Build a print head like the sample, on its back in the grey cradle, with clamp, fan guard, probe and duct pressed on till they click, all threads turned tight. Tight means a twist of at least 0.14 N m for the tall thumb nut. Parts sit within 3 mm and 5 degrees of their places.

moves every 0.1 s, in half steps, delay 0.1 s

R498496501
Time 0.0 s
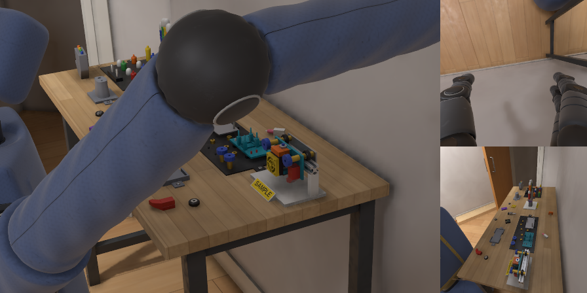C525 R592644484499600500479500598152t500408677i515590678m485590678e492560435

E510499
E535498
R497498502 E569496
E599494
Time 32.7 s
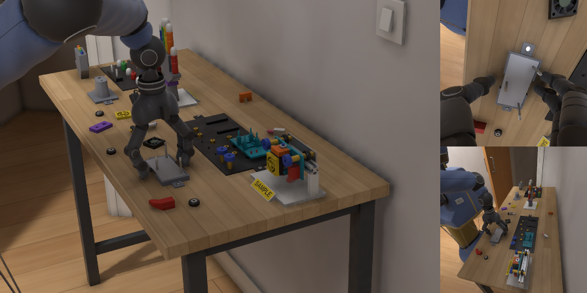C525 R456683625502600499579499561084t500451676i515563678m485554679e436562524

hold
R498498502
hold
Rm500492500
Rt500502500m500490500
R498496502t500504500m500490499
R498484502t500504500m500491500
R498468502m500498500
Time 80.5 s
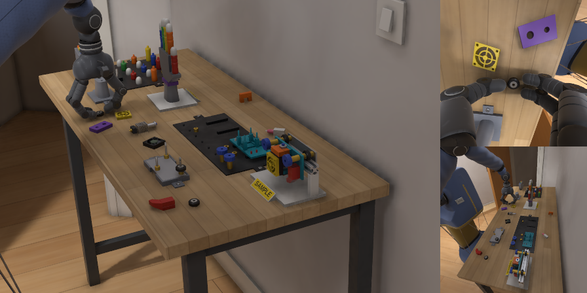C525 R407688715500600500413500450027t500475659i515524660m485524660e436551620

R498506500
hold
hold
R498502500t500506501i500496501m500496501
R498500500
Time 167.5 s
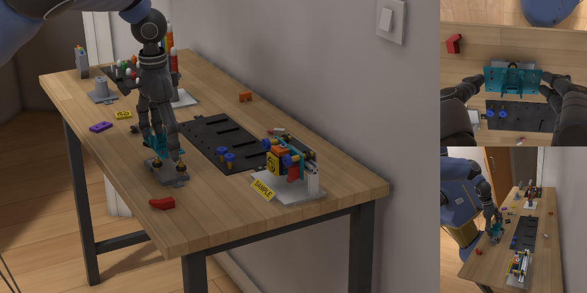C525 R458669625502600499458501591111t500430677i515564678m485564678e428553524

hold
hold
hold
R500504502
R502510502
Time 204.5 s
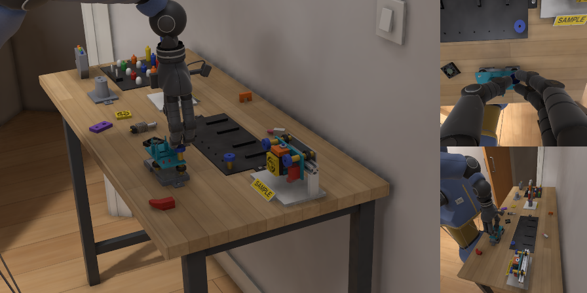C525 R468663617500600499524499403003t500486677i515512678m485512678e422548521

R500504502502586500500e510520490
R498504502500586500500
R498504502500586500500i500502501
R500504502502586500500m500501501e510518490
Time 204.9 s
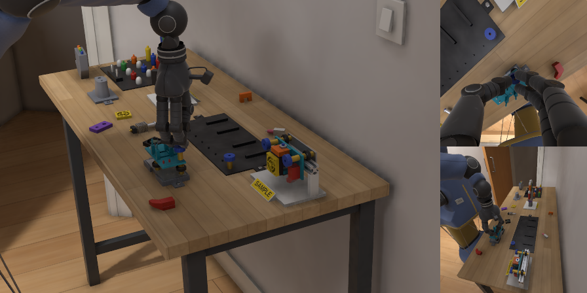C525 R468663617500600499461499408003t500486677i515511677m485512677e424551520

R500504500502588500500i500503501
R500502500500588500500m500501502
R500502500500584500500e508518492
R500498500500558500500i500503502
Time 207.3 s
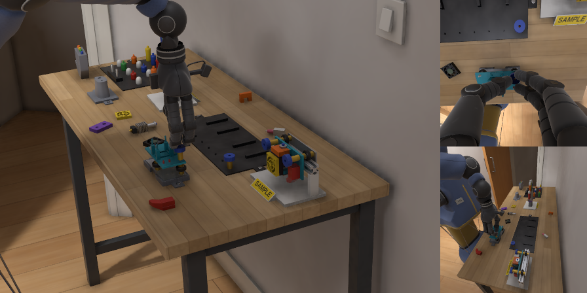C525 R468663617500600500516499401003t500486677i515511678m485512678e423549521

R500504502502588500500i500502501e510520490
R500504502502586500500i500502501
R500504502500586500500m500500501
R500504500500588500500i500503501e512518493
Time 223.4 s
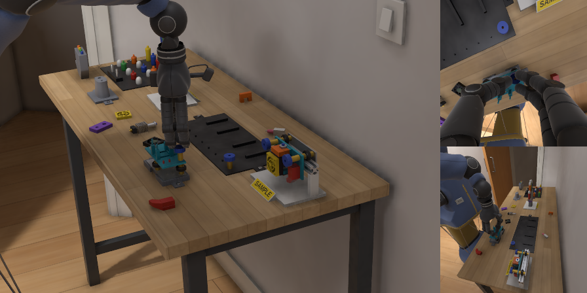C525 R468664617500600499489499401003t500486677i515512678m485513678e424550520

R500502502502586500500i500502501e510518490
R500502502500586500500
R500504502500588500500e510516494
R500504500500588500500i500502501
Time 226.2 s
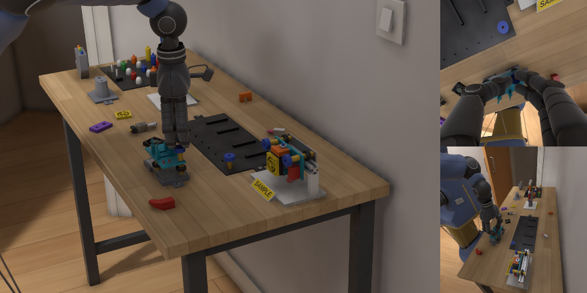C525 R468664617500600500481500402003t500486677i515511677m485512677e424551519

R500502502500586500500i500503501
R500502502500586500500e510516492
R500504500500588500500i500502501m500500501
R500504500500588500500e508518490
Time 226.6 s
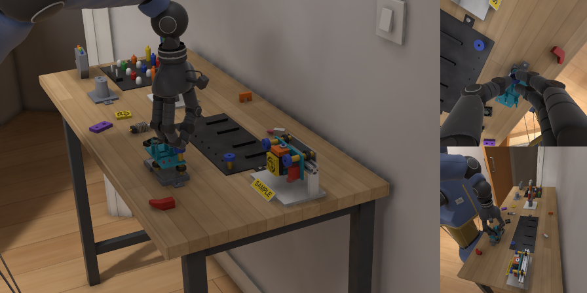C525 R468664617500600499426500433003t500486677i515512678m485512678e426553519

R500502500500580500500m500501502
R500496500500550500500
R498490502500514498500
R498490502500470498500i500500501
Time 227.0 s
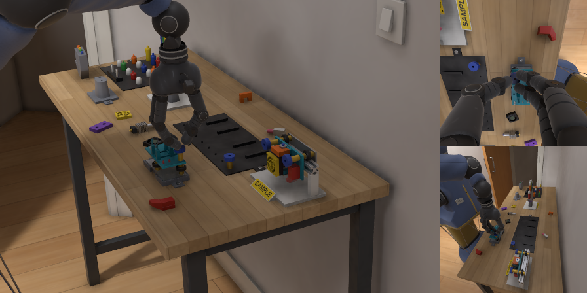C525 R469663617500600500407499464004t500486677i515514678m485512679e426555518

R496492504500434500500i500499500m500500499e492490502
R496496504500418500500e492486504
R496496504500416500500i500499499
R496496504500416500500
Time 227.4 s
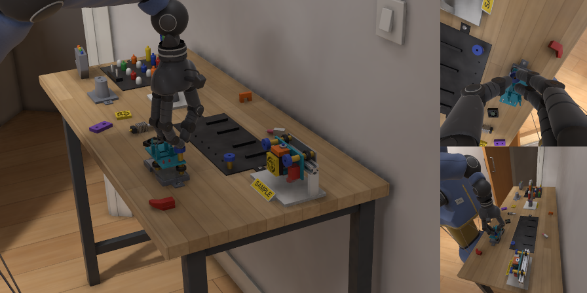C525 R468662617500600500434500425004t500486677i515513679m485512678e425552519

R496498502500416498500e492492502
R496498502500416498500
R494496502500416500500
R494498502498416500500e494490504
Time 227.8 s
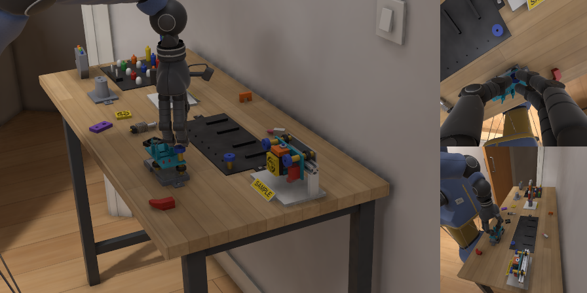C525 R468662617500600500500500400004t500486677i515513678m485513678e423550520

R496498502498416500500
R494496502500416500500e492490502
R496498500500422500500
R496504498500450500500
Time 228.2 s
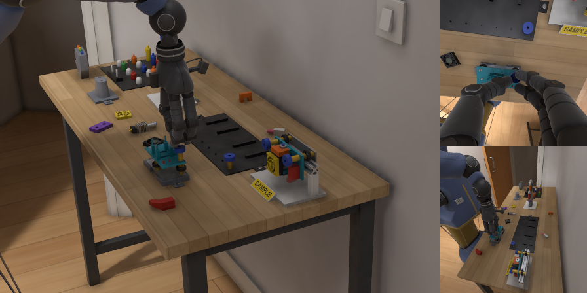C525 R467662617500600500553500415004t500486677i515513678m485513678e421547521

R498512500500488500500
R500510502500534500500
R500504504500568500500e510514494
R500504504500584500500
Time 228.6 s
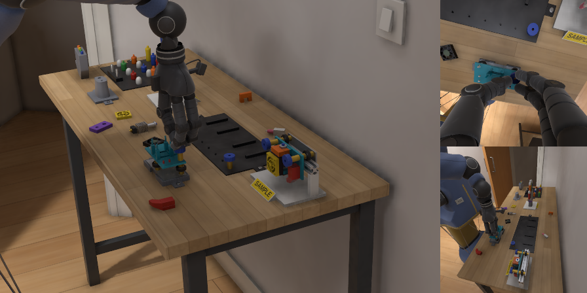C525 R468664617500600500543500410003t500486677i515512678m485513678e422548521

R500504504500586500500e510518490
R500504502502586500500i500501501
R500504502502586500500e511520488
R500504502500588500500
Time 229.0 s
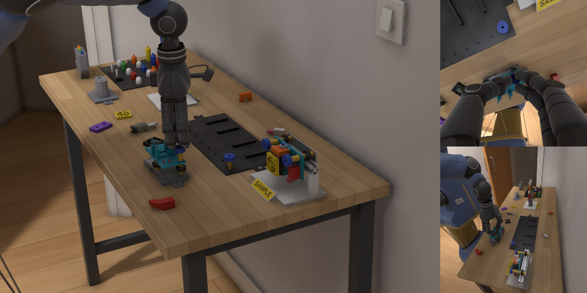C525 R468664617500600500481500402003t500486677i515511678m485513678e424551520

R500502502500582500500i500502501
R498502502500550498500m500500501
R498504502500518498500i500502501
hold
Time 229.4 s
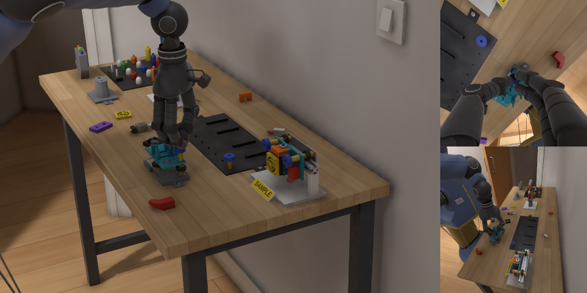C525 R468664617500600499446499416003t500486677i515512678m485512678e425552520

Ri500503501
R498504502502508500500
R500504502502538500500e502508492
R500504500500568500500
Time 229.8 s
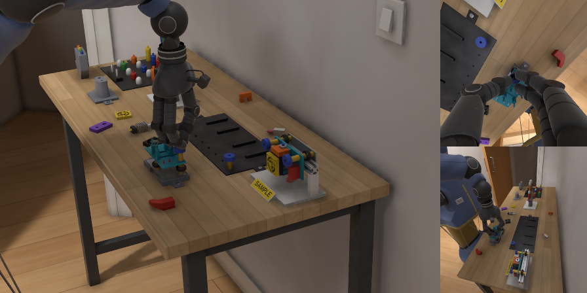C525 R468664617500600500436500423003t500486677i515512678m485512678e425553519

R500504500500582500500
R500504500500580498500i500503502m500501501e509518488
R500504500500552498500
hold
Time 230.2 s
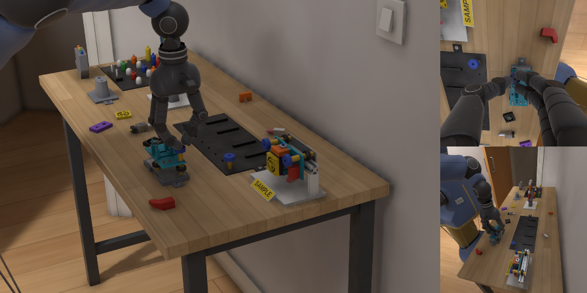C525 R469664617500600500408500462003t500486677i515512678m485512678e426555518

hold
hold
R498496502i500504501
R498490502500496500500
R498490502500466500500i500503501
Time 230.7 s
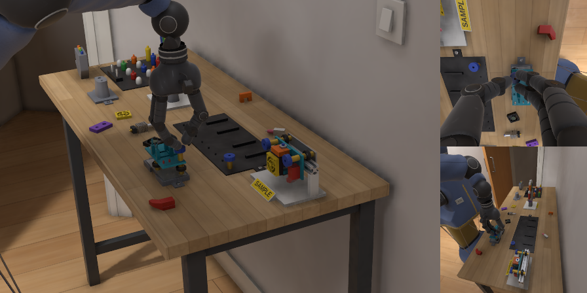C525 R469663617500600500407500464005t500486677i515515679m485513679e426555518

R496492504500434498500i500499500e492490500
R496494504500420498500i500497499m500499499e490488502
R496496504500416500500
R496498504500416500500e496494502
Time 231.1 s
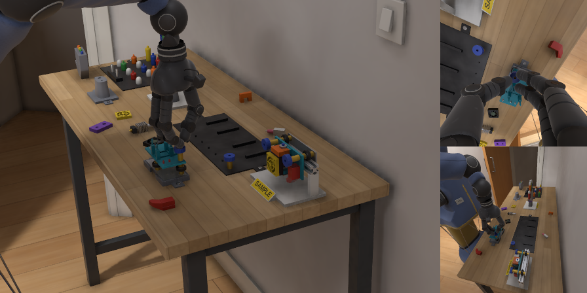C525 R468662617500600500440500420004t500486677i515513678m485512678e425552519

R496498502500416500500
R494496502500416500500e492490502
R494498502500416500500
R494498502498416498500
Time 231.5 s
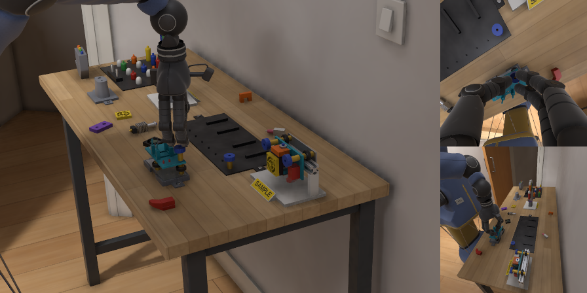C525 R468662617500600500492500400004t500486677i515513678m485512678e423550520

R496498500498416498500e492490504
R496496500500416500500
R494498500500420500500
R496506500500450500500e500498500
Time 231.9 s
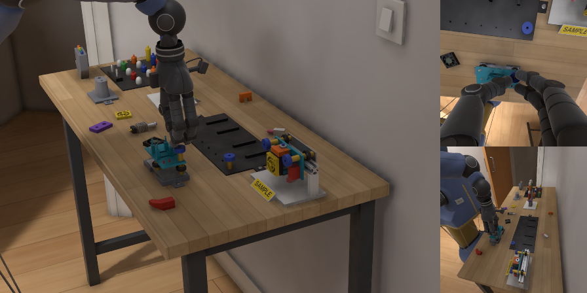C525 R467662617500600500553500415004t500486677i515513678m485512678e421547521

R498512502500488500500
R500508504500534500500
R500504504500568500500
R500504502500584500500e512518493
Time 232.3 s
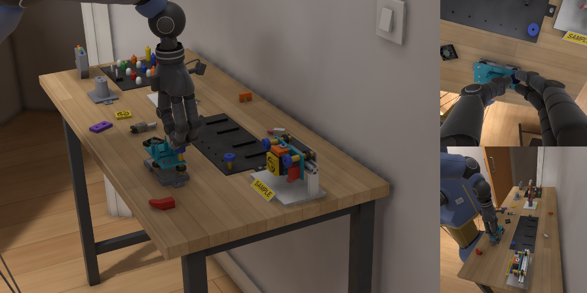C525 R468664617500600500550499414003t500486677i515512678m485513678e422547521

R500502502502588500500i500501501m500500501
R500502502502586500500i500502501e510518490
R500504500500586500500i500502501
R500504502500586500500
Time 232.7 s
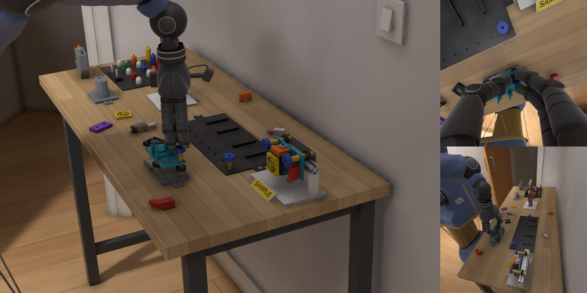C525 R468664617500600499481500402003t500486677i515511678m485512678e424550520

R500502502502588500500i500503501e510520490
R500504500502586500500m500501501
R500504500500586500500
R500504500500588500500e508518492
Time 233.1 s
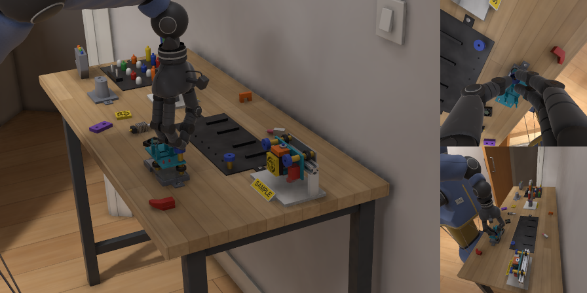C525 R469664617500600500426500432003t500486677i515512678m485512678e426554519

R500502500500582500500
R498496500500550500500
R498488502500512498500i500503502
R498488504500470498500i500502501m500501501
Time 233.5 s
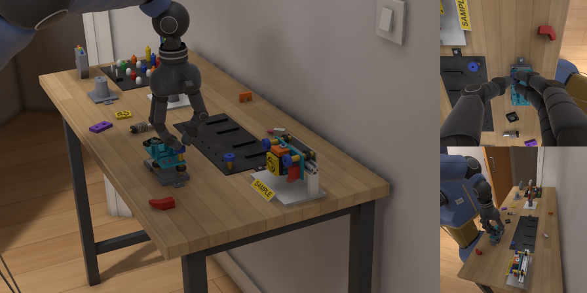C525 R469664617500600500407499464004t500486677i515513678m485513678e426555518

R496492504500434500500i500499500e494490502
R496496504500418500500i500498499m500500499e494488504
R496498502500416500500m500499499
R496498502500416500500e494492502
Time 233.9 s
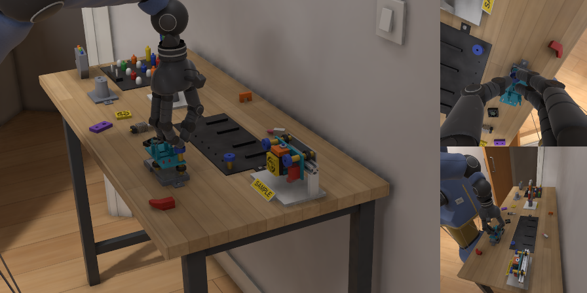C525 R468662617500600500434500424004t500486677i515513679m485513678e425552519

R496498502500416498500
R494496504500416498500
R494498502500416500500e494490504
R496498502498416500500
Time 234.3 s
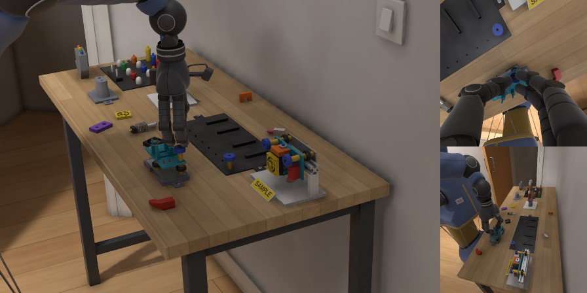C525 R468663617500600500492500400004t500486677i515513678m485513678e423550519

R496496502498416500500
R494496500500416500500e492494500
R496498500500422500500
R496506500500452500500
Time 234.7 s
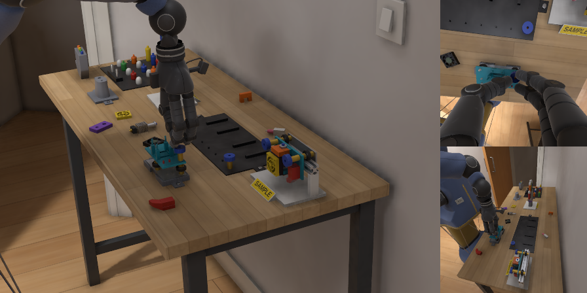C525 R467662617500600500553500415004t500486677i515513678m485513678e421547521

R498512502500488500500
R500508502500532500500e508512494
R500504502500568500500e508514494
R500504502500584500500
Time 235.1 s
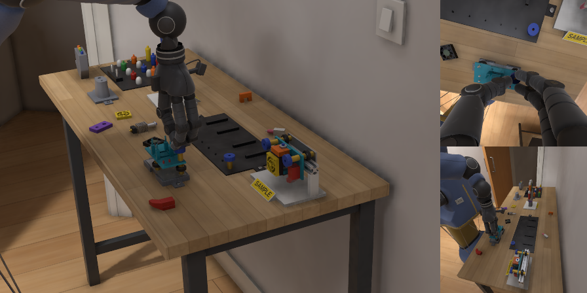C525 R468664617500600500543500410003t500486677i515511678m485513678e422548521

R500502502500586500500e512520491
R500502502502586500500i500502501m500500501
R500502502502588500500e510518490
R500502502500588500500i500503501m500500501
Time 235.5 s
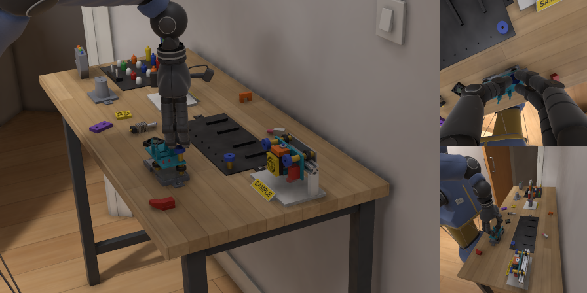C525 R468664617500600500481500402003t500486677i515511677m485512678e424551520

R500504502500586500500
R500504502500586500500e510518490
R500504500500586500500i500503501
R498504502500586498500e508518490
